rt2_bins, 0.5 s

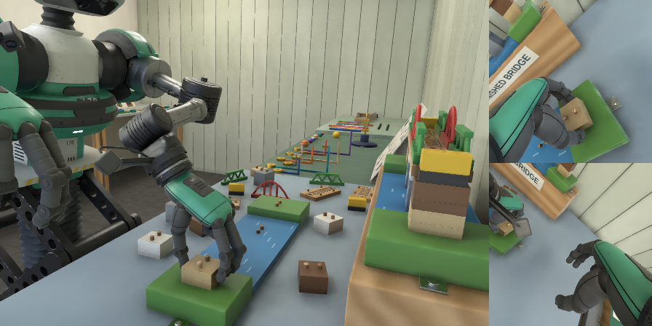R 434 -382 202, 1 0 -100, 100 10 1, 59, tips 15 10 124, 24 84 126, 6 83 125, -10 40 66, -21 39 60. L 528 -180 57, 0 3 -100, -100 1 0, 50, tips 16 -14 124, 24 -79 125, 6 -78 125, -10 -42 56, -22 -42 50. Base. Camera 770 -601 331, -38 89 -23, 92 40 2

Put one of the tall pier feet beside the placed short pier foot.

0 128 128 128 128 128 128 98 128 128 128 128 128 128 128 128 128 128 128 128 128 128 128 127 135 152 128 128 127 82 128 133 128 128 123 128 128 122 128 128 129 133 128 130 133 128 128 128
